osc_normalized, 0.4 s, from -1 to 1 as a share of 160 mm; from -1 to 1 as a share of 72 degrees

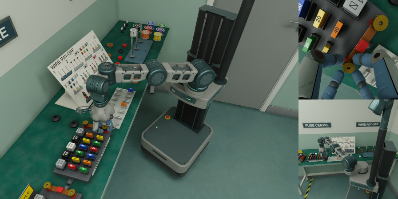R 651 -95 70, 0 0 -100, -98 -22 0, 33, tips 0 -26 157, 26 0 158, 0 26 158, -25 0 157. Base. Camera 1018 438 869, -57 -43 -70, -64 77 5

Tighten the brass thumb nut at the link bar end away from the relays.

[0.000, 0.002, -0.005, 0.001, 0.001, 0.007, 0.75, 0.000, 0.011, -0.006, -0.020, 0.000, -0.013, 0.000, -0.022, -0.018, 0.014, 0.000, -0.012, 0.000, 0.000, 0.000]
